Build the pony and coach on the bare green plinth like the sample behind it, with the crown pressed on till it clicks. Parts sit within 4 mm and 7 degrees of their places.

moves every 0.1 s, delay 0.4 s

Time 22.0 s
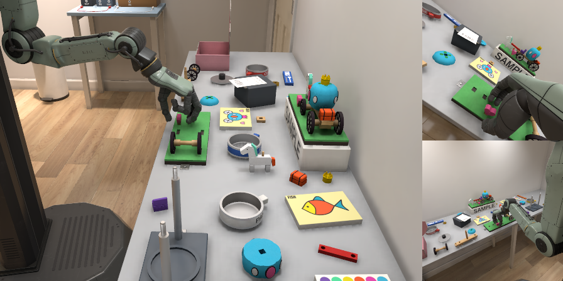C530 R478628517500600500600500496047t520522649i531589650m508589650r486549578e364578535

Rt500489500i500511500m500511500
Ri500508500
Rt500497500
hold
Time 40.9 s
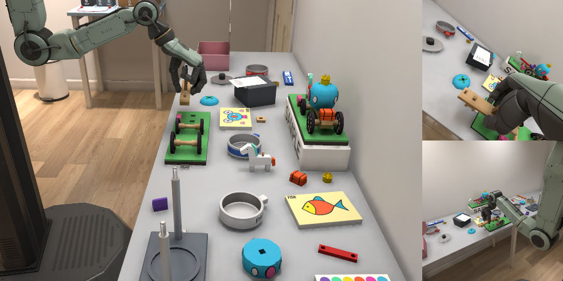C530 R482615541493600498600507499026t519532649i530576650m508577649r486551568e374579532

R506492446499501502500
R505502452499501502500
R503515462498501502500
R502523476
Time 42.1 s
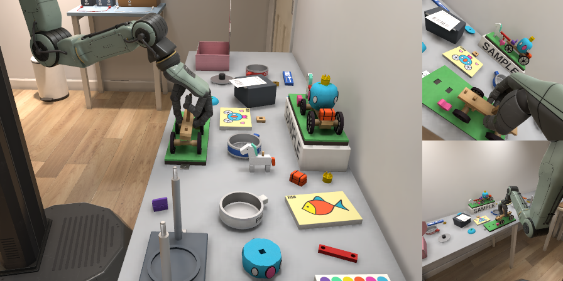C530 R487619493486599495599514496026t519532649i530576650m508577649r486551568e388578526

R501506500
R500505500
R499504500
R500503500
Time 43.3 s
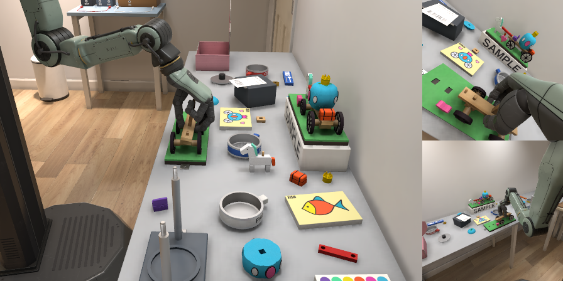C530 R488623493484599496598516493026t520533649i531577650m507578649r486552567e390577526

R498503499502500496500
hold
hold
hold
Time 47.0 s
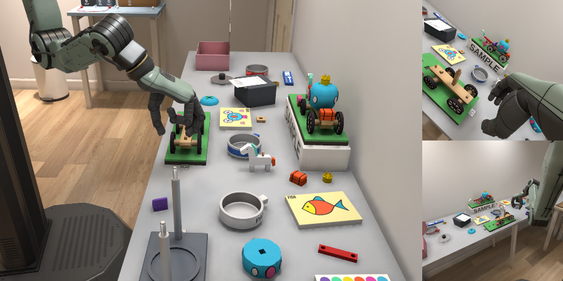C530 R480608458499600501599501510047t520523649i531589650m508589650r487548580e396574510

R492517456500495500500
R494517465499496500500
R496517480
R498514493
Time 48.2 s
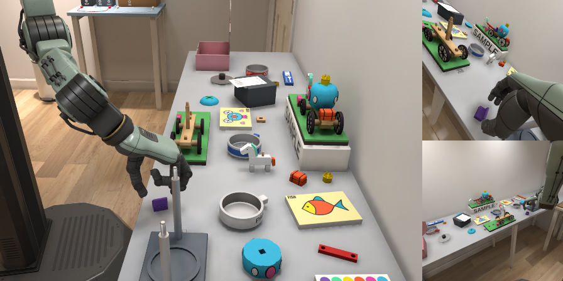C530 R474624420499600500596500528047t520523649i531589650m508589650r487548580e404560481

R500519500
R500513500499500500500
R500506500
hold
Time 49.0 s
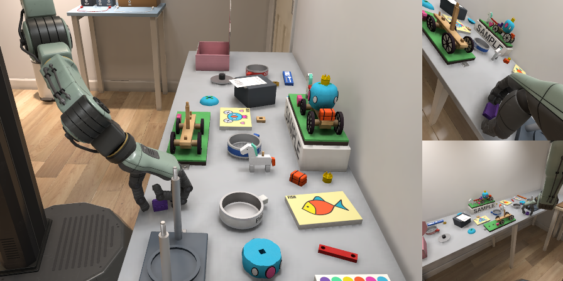C530 R474635422500600500596500529047t520523649i531589650m508589650r487548580e404561482

hold
Rt500505500i500494500m500495500
Rt500505500i500494500m500495500
Rt500505500i500494500m500495500
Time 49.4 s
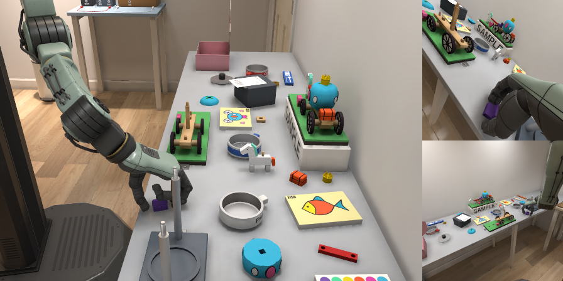C530 R474635422500600500596500529047t520523649i531589650m508589650r487548580e404561482

Rt500505500i500494500m500495500
Rt500506500i500494500m500495500
Rt500507500i500494500m500495500
Rt500504499i500498499m500499499
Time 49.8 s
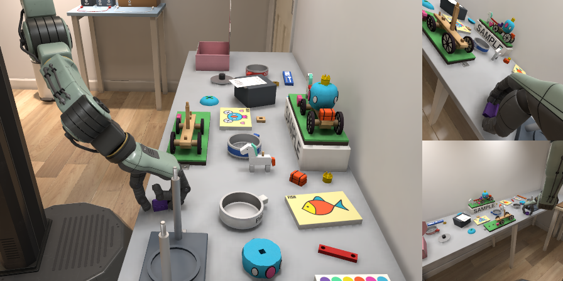C530 R474635422500600499596500529035t520527649i531581650m508581650r487548580e404561482

Rt500508498i499497499m500498499r500500498
Rt500509498r500500496
R500500501t500510498i499496499m500497499
R500492501r500500496
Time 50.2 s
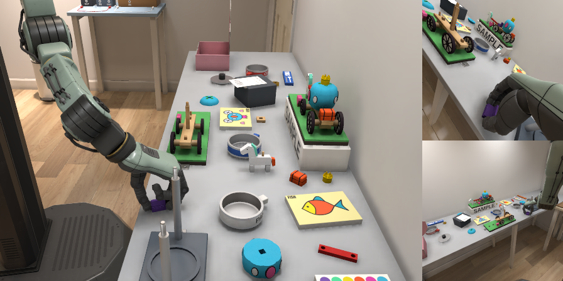C530 R474635422500600499596500529029t520528650i531576651m508577650r487548580e404561482

R501482502r500500497
R502475512m500496499r500500497
R503473525500501500500r500501497
R505474535500503500500
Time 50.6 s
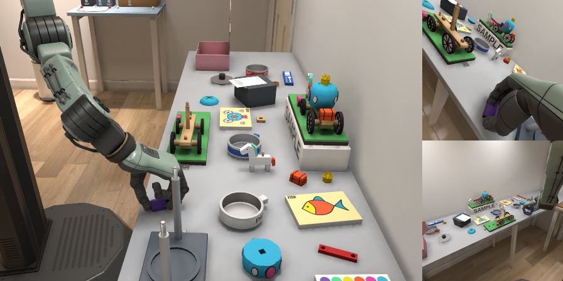C530 R473635422500600500596500529028t519530649i531576650m508577650r487549576e404561482

R506475541501504500500
R507476545501504500500t502509498r500501498
R508475547501504500500
R507475548501505500500
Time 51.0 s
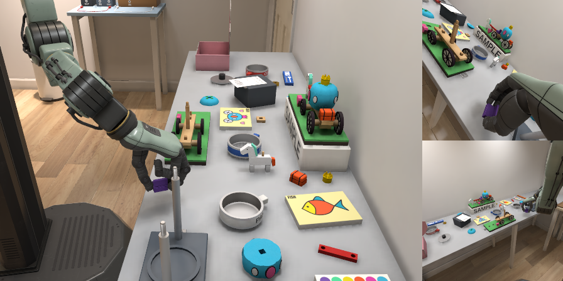C530 R475624429500600499596500527028t519530649i531576650m508577650r487549572e402565488

R507475548501505500500
R508475549501505500500
R508475548501505500500
R507476548501506500500
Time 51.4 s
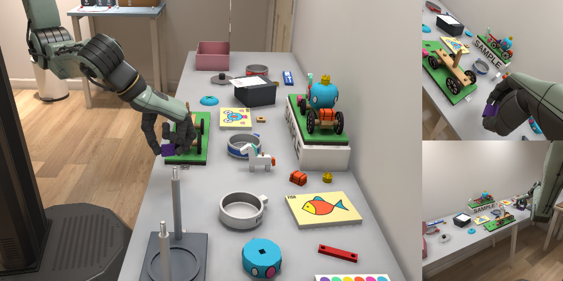C530 R477614447500600499598500522028t520530649i531576650m508577650r486550570e398572503

R507475547501506500500
R507474547501505500500
R508475547501505500500
R507484546501505500500
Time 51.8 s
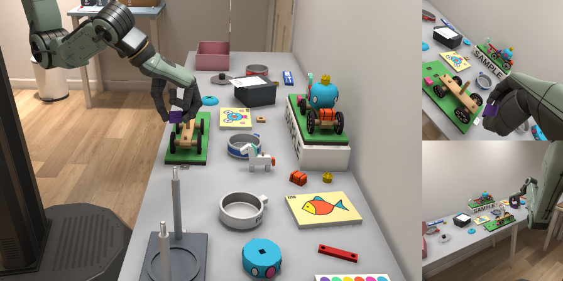C530 R481602470500600499599500513028t520530649i531576650m508577650r486550569e393576515

R507494543500504500500
R505514534500504500500
R504533524501504500500
R502546515501503500500
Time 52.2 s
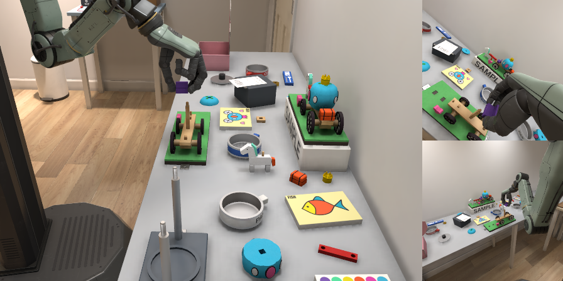C530 R484591491500600499600500504028t520530649i531576650m508577650r486550569e390577523

R501550507501503499500
R500543502
R499531501
R500518500
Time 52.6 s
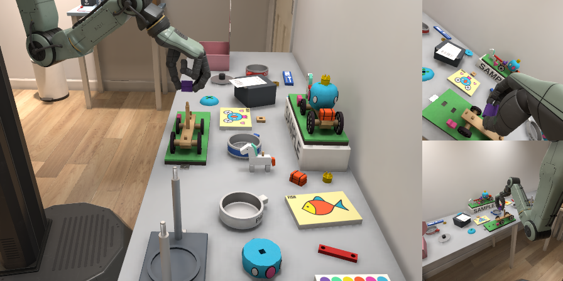C530 R486600505500600499600500498028t520530649i531576650m508577650r486550569e385578529

hold
hold
Rt500508499m500496498
hold
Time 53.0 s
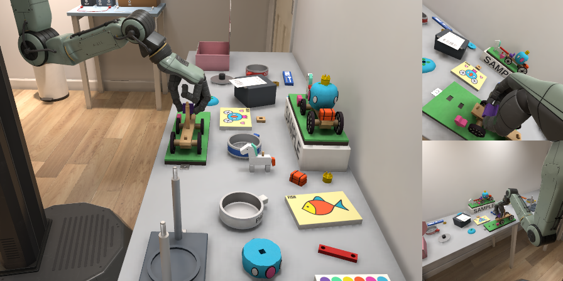C530 R486616506500600500600500495028t520530649i531576650m508577650r486550569e378579531

R501501499500501500500
R502502499500502500500
R502503500500502500500
R501505500
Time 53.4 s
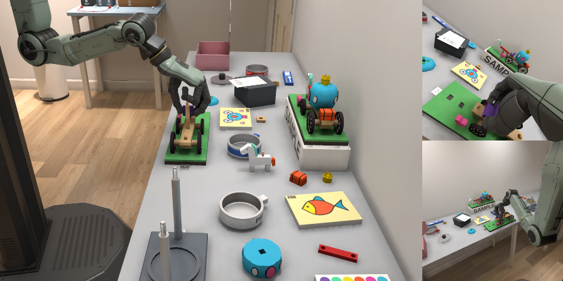C530 R486617506501600500600499495028t520530649i531576650m508577650r486550569e377579532

R500507500
R499507500
R500505500
hold
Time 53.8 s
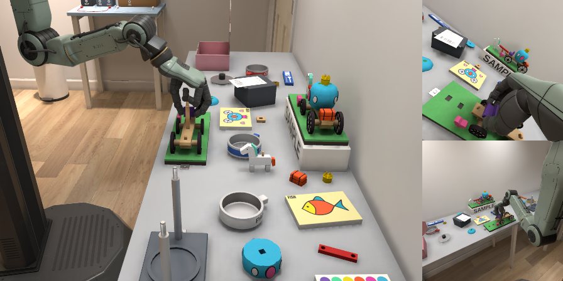C530 R487618506501600500600499493028t520530649i531576650m508577650r486550569e377579532

hold
Rt500508499i500496499m500497499
Rt500503500i500498500m500499500
Rt500499500i500501500m500501500
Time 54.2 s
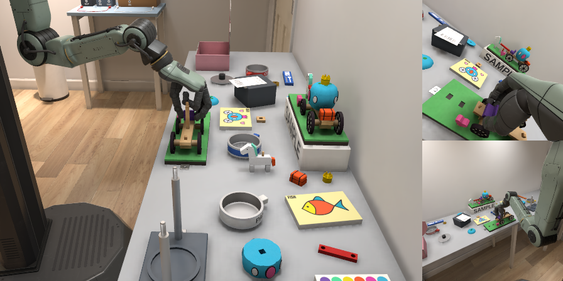C530 R487620506500600500600500493028t520530649i531576650m508577650r486550569e377579532

R500499500
Ri500501500
Rt500499500i500501500m500501500
Rt500498500i500503500m500503500
Rt500495500i500507500m500506500r500499502
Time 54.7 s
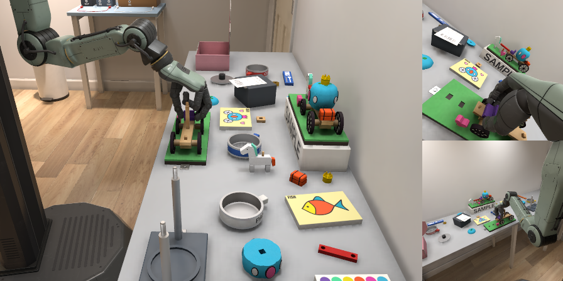C530 R487620506501600500600499493030t520528650i531577651m508578650r486550569e377579532

Rt500498500r500499506
Rt500500499r500499507
Rt500501499i500501499r500499506
Rr500499504
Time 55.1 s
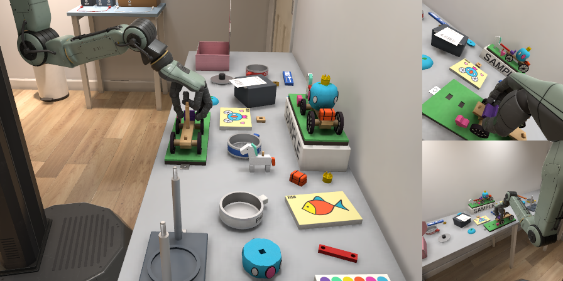C530 R487620506501600500600499493034t519527649i531579651m508580650r486550569e377579532

Rt500501500
Rt500501500r500500502
R500499500
R499492500
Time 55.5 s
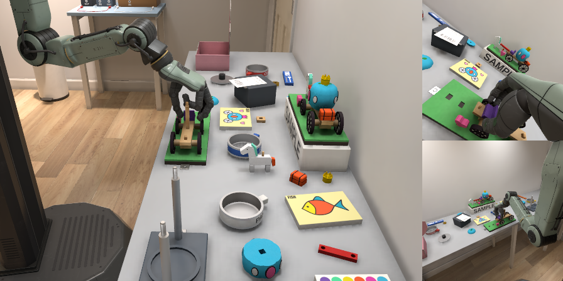C530 R487620506501600500600499493039t520526649i531584650m508584650r487549577e377579532

R500483500
R500471499500502500500
R500459499500505501500
R498455495500511501500
R497458490500517500500
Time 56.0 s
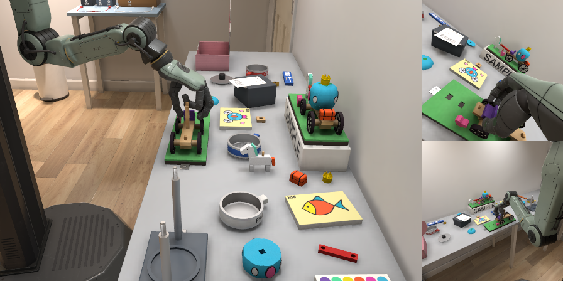C530 R487619506501600500600499493039t520527648i531584650m508584650r487548580e377579532

R494470479500522500500
R490484468500524501500
R487496461500526501500
R486504457500527500500
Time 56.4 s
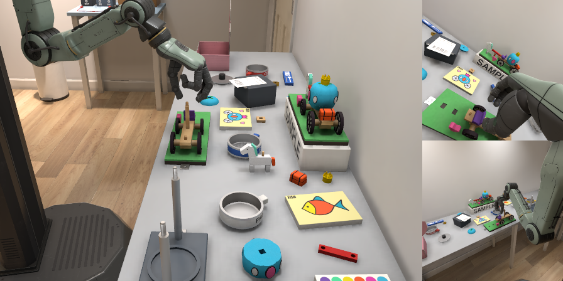C530 R487605505500600500599500487039t520527648i531584650m508584650r487548580e381578530

R485507454500528500500
R485507453499529501500
R485507453499527501500
R485507455499523501500
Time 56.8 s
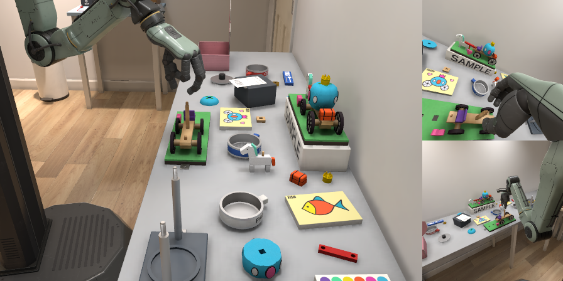C530 R483594495500600500590500455039t520527648i531584650m508584650r487548580e383578529

R488506463499515501500
R491504474499508500500
R495502486
R498501496
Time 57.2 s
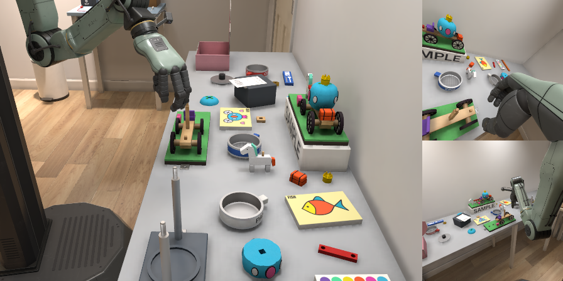C530 R476597472500600501559500420039t520527648i531584650m508584650r487548580e385578527

hold
hold
hold
B505500502
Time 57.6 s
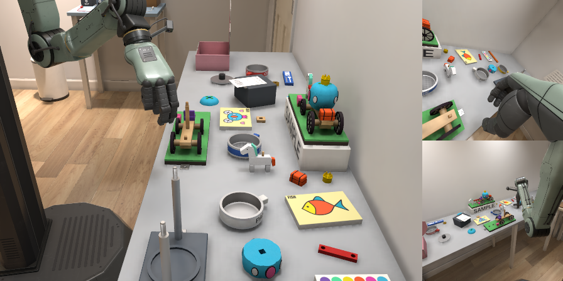C530 R472599460500600501547500411039t520527648i531584650m508584650r487548580e387578525

B514500507
B526500514
B537501520
B546501524
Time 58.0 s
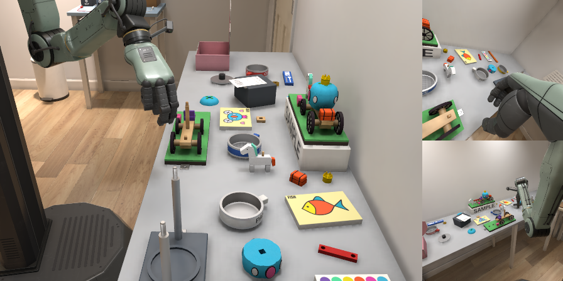C530 R472599460500600500547500412039t520527648i531584650m508584650r487548580e387578525

R503501501 B552501526
B555501528
B555502529
B553502528
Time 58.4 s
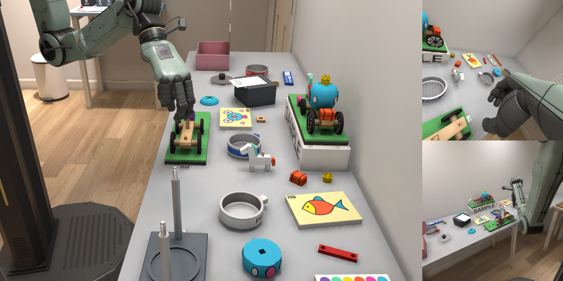C530 R484598466501600500550500413039t520527648i531584650m508584650r487548580e397578528

B549501524
B542501520
B533501517
B522500511
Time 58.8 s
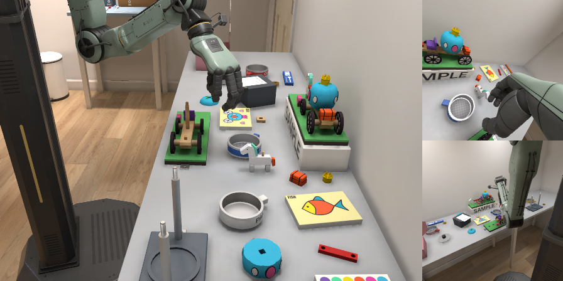C530 R513599483500600500557500418039t520527648i531584650m508584650r487548580e421578537

R497499499 B510500504
hold
hold
R499499499
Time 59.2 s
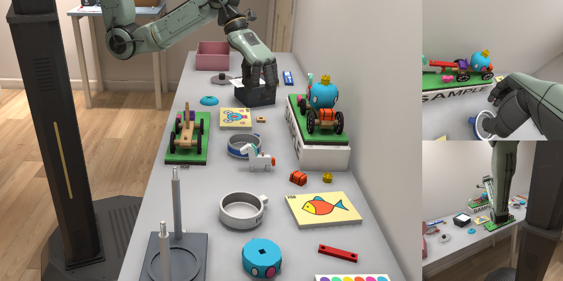C530 R535599498500600500563500422039t520527648i531584650m508584650r487548580e438578545

hold
hold
hold
hold
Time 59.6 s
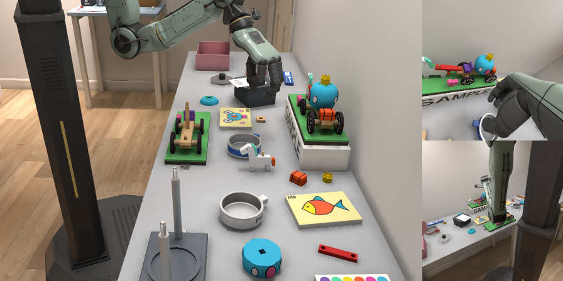C530 R536599499500600500563500422039t520527648i531584650m508584650r487548580e440578546

R502503490501503500500
R506507480502508500500
R510511472504517499500
R511514466505526498500
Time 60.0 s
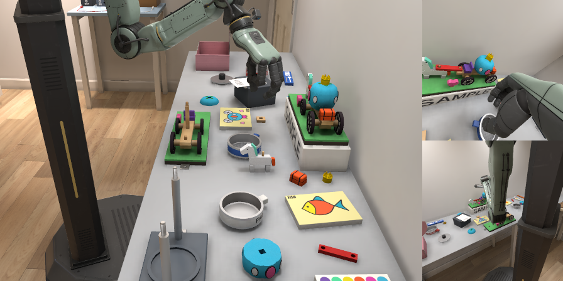C530 R537599500500600500563500423039t520527648i531584650m508584650r487548580e440578546

R510513465505530497500
R508512468505531496500
R507511471505531495500
R507510472504531495500
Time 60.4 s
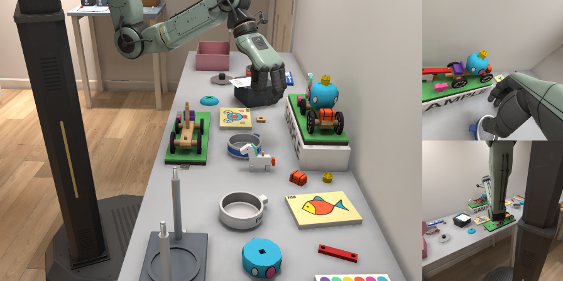C530 R539602492501600504552503415039t520527648i531584650m508584650r487548580e445577544

R507511472503531495500
R507511472503530494500
R507512472502530494500
R508512472501531494500
